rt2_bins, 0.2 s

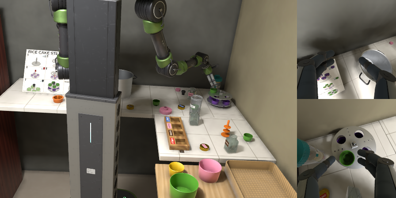R 559 -663 1042, -4 -54 -84, -100 4 2, 54, tips 0 -36 145, 12 35 147, -12 35 146. L 486 219 1247, 73 -21 -65, -27 -96 0, 60, tips 0 39 145, 12 -38 147, -12 -38 146. Base. Camera -1318 -378 1708, 91 8 -41, 13 -99 8

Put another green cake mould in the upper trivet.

0 122 142 127 128 128 135 134 128 126 128 128 130 128 128 130 128 128 128 128 128 128 128 134 128 128 128 128 128 128 128 128 128 128 128 128
